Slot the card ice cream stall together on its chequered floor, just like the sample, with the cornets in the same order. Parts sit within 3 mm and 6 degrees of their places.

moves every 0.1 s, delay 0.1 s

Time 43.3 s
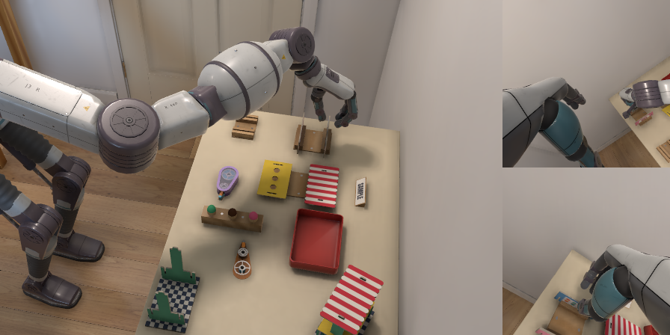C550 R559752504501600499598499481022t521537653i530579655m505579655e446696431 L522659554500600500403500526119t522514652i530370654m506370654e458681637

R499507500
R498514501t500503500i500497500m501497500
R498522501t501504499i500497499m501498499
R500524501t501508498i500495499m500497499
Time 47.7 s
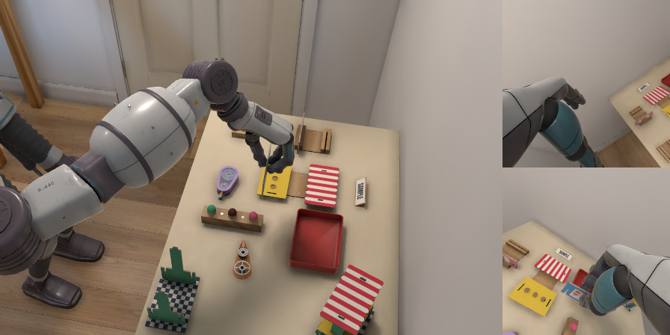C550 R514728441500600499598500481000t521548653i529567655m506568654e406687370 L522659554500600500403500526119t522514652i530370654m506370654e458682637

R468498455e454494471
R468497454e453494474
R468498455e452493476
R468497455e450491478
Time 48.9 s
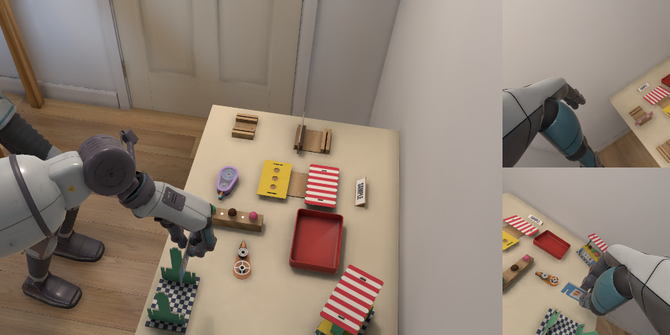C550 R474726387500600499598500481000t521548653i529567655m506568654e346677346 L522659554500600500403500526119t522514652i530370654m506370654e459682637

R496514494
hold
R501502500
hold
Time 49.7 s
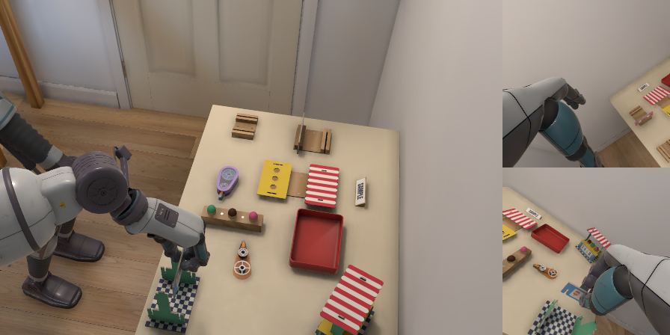C550 R472733385499600499598501481000t521548653i529567655m506568654e341677345 L522659554500600500403500526119t522514652i530370654m506370654e459682637

R500540501499501497500e498507501
R499539500e500506501
R500531500
R500525501
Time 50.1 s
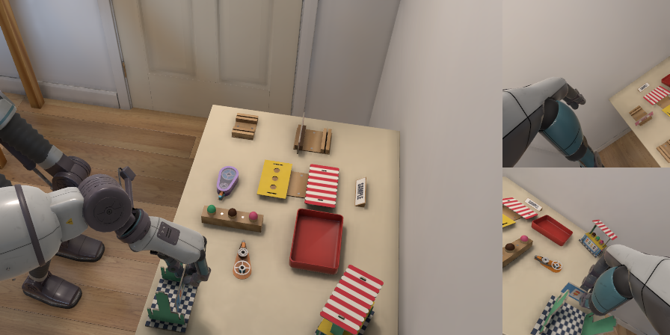C550 R472748385502600498598498480000t521548653i529567655m506568654e340680346 L522659554500600500403500526119t522514652i530370654m506370654e458681637

R500520501
R499516500
R499513500
R500509499
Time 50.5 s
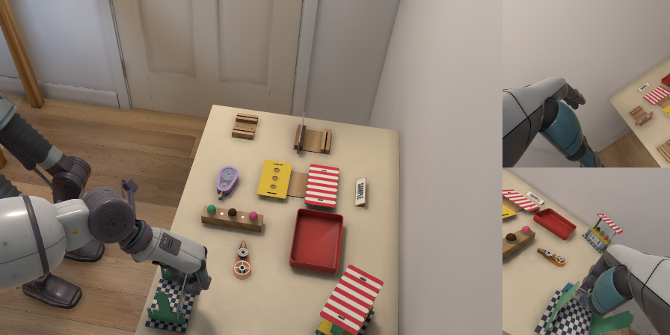C550 R472756385502600498598498480000t521548653i529567655m506568654e341683346 L522659554500600500403500526119t522514652i530370654m506370654e459682637

R500507499
R500506500
R500507500
R500508500
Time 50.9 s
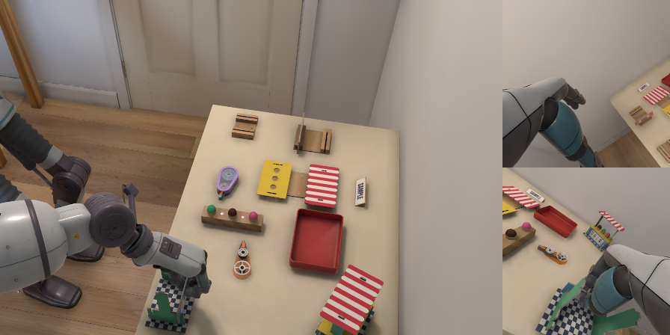C550 R472759385502600498598498480000t521548653i529567655m506568654e341684346 L522659554500600500403500526119t522514652i530370654m506370654e459682637

R500509500
R500509500
R500508500
R500506500
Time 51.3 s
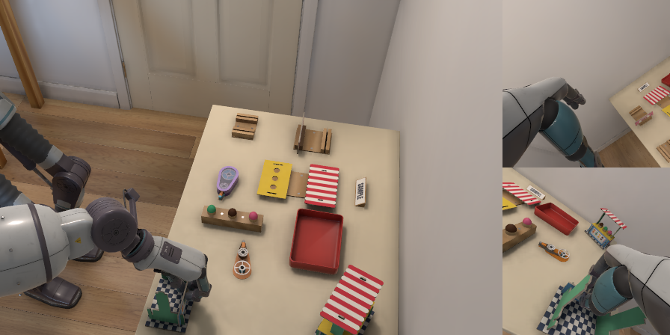C550 R472762385502600498598498480000t521548653i529567655m506568654e342685346 L522659554500600500403500526119t522514652i530370654m506370654e459682637

hold
R500501500
hold
hold
Rt501503499i500498499m500499500
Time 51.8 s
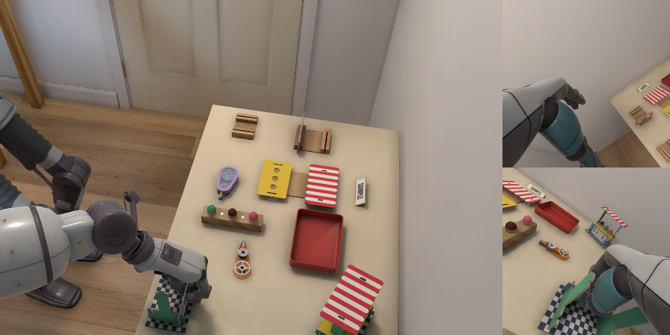C550 R472763385502600498598498480000t521547653i529567655m506568655e342686346 L522659554500600500403500526119t522514652i530370654m506370654e459682637

Rt501500500i500500501m500499500
Rt500499500i500501500m500501500
hold
Rt500499500i500501499m500502500
Rt500499500i500502500
Rt500495500i500505500m500505500
Rt500492500i500509500m500508500
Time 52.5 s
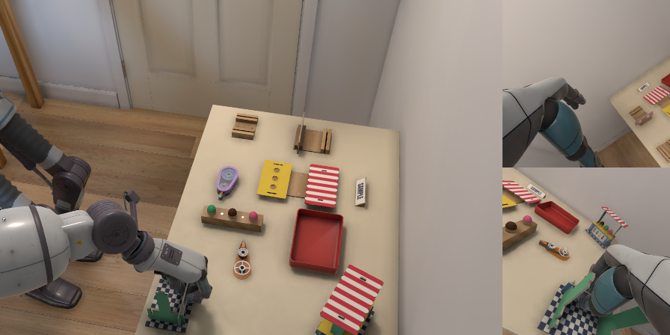C550 R472763385502600498598498480004t521545653i529569655m506570655e342686346 L522659554500600500403500526119t522514652i530370654m506370654e459682637

Ri500508500
hold
hold
hold
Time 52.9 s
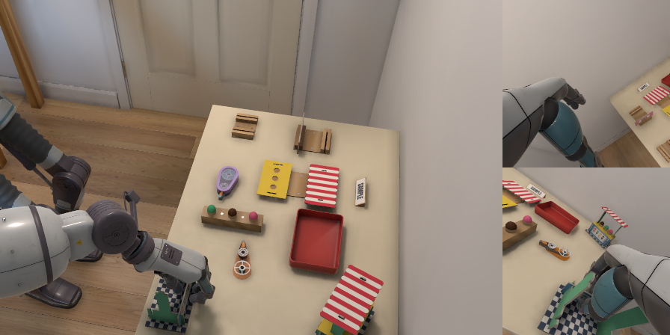C550 R472763385502600498598498480020t521538653i529578655m506578655e342686346 L522659554500600500403500526119t522514652i530370654m506370654e459682637

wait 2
R500489500
R500477500
R500460500
R500451501e498484498
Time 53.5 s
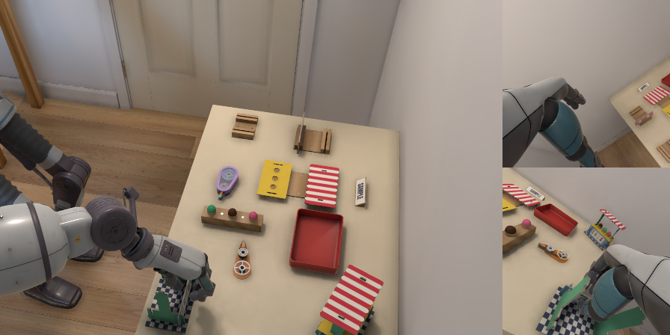C550 R472759385502600498598497480020t521538653i529578655m506578655e341685346 L523659554500600500403500526119t522514652i530370654m506370654e459682637

R503444504e501483498
R506448511t500499500i500501500m500501500
R515462526
R523479540m500501500
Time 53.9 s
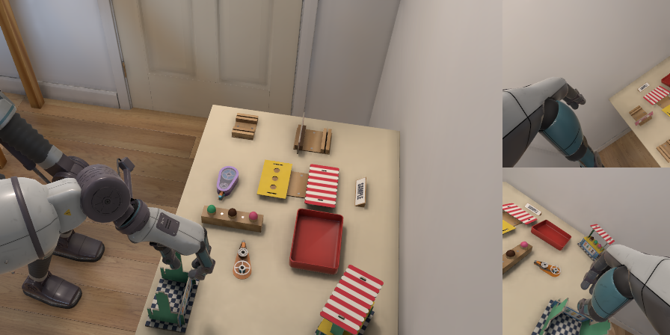C550 R473738387503600498598497480020t521538653i529578655m506578655e341679346 L522659554500600500403500526119t522514652i530370654m506370654e458681637

R528493549500500501500e551511508
R529500551e554511511
R529503551e554512514
R529503551500500500500e554513517
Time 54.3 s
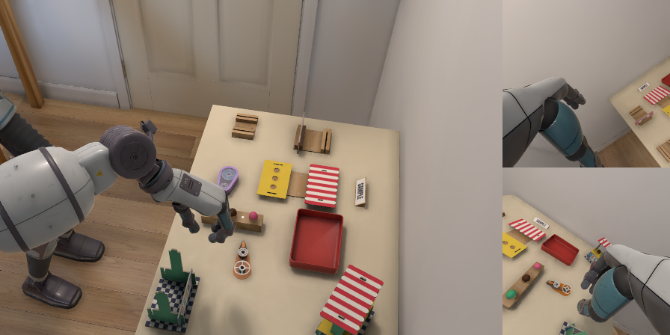C550 R484733405502600498598498480022t521537653i530579655m506579655e360683348 L523659554500600500403500526119t522514652i530370654m506370654e459682637

R528504551e553513520
R528504551e552512522
R529503551500499500500e551511525
R529504551e550510527
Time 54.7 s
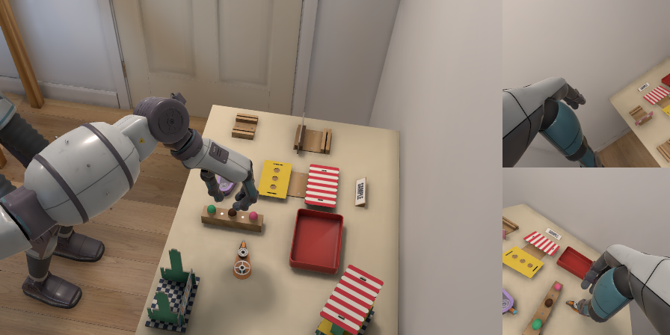C550 R496734426501600499598498479022t521537653i530579655m506579655e382688356 L522659554500600500403500526119t522514652i530370654m506370654e458681637

R529503551e549509530
R528503550500500500500e547508532
R528503551e545507534
R528504551e544507537
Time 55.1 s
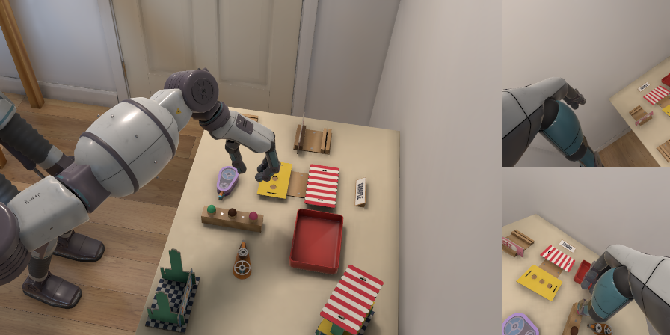C550 R508736447501600499598499480022t521537653i530579655m506579655e402691369 L522659554500600500403500526119t522514652i530370654m506370654e459681637

R528504551500500500500e542505538
R528503551e540503540
R528503551e538503542
R528503551e535503543
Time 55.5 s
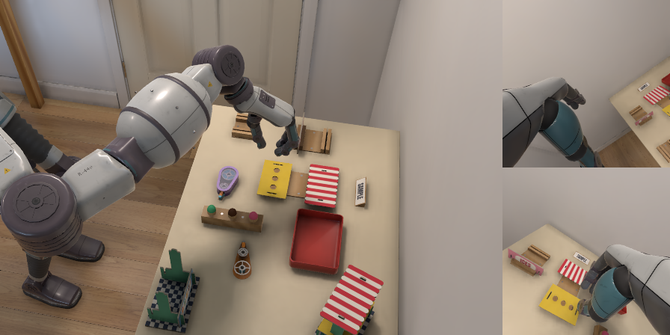C550 R518737465500600499598500480022t521537653i530579655m506579655e420693384 L522659554500600500403500526119t522514652i530370654m506370654e459682637

R528504551e533502545
R528503551e531501546
R528504551e529501548
R527508549e525503548
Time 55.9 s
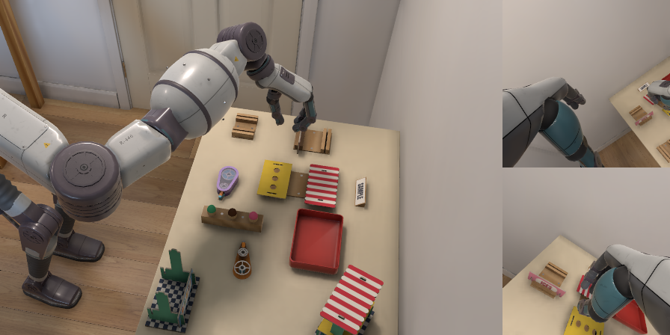C550 R531739489499600499598500480022t521537653i530579655m506579655e434694403 L522659554500600500403500526119t522514652i530370654m506370654e459681637

R523519541e518508542
R517530530e510513532
R509532516501499500500e503515517
R504524505
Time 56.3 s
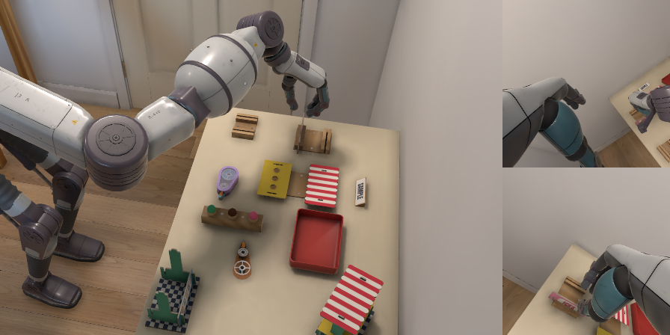C550 R540746506499600499598501480022t521537653i530579655m506579655e443696421 L522659554500600500403500526119t522514652i530370654m506370654e458681637

R501514499
R500505498
hold
hold
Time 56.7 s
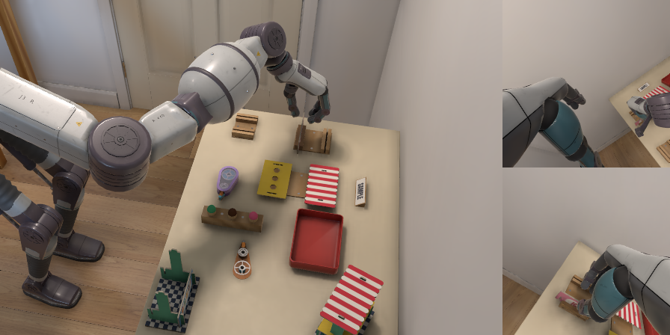C550 R542752507499600500598501481022t521537653i530579655m506579655e442700423 L522659554500600500403500526119t522514652i530370654m506370654e459682637

R500507500500501499500
R499514500t500502500i500498500m500498500
R499522500t500501500i500499500m500499500
R500524500499500500500t501505499i500497499m500498499
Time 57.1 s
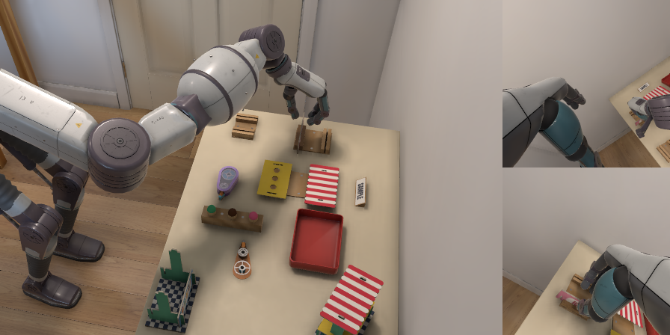C550 R541755507500600500598500480021t521537653i530579655m506579655e442702423 L522659554500600500403500526119t522514652i530370654m506370654e458682637

R500522500t500502500i500498500m500498500e498508503
R499515500t500502500i500498500m500499500e499504501
R500506500t500504499i500497499m500499499
Rt500499500i501500500m500499500
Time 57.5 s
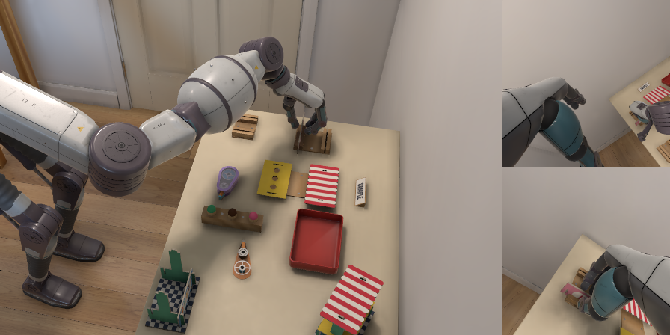C550 R541763507500600499598500480016t521540653i529576654m506576654e441705424 L523659554500600500403500526119t522514652i530370654m506370654e458681637

R500500500t500502500i500499500m500499500
Rt500498501i500501501m500500501
Rt500502500i500497500m500497500
Rt500504500i500496500m500495500
Ri500495500m500495500
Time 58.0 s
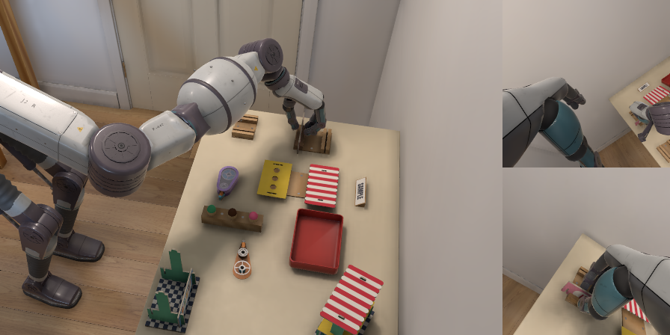C550 R541764507500600499598500480013t521541653i530575655m506575654e441705424 L522659554500600500403500526119t522514652i530370654m506370654e458682637

Rt500503500i500496500m500495500
Rt500503500i500495500m500495500
Rt500503500i500495500m500495500
Rt500503500i500495500m500499500
